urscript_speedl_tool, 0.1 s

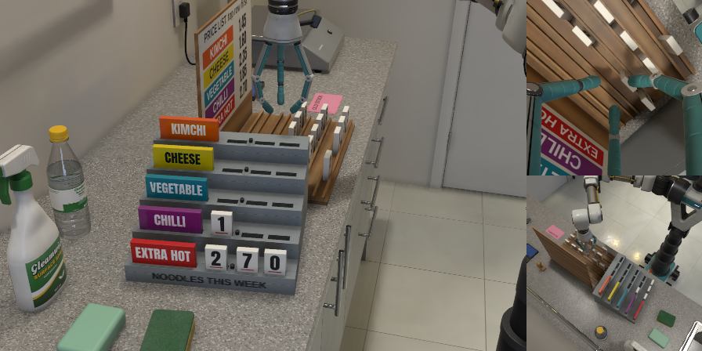R 39 579 1319, 0 100 -1, 2 -1 -100, 41, tips 0 -27 200, 24 13 200, -23 14 199. Base. Camera 728, 0 49 87, 100 0 0

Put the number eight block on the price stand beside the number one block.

speedl(in_tool([0.077, -0.158, 0.100, 0.03, 0.03, -0.51]), a=5)
rq_move(195)
set_thumb([0.000, 0.000, 0.000])
set_index([0.000, 0.000, 0.000])
set_middle([0.000, 0.000, 0.000])
set_base([0.000, 0.000, 0.00])
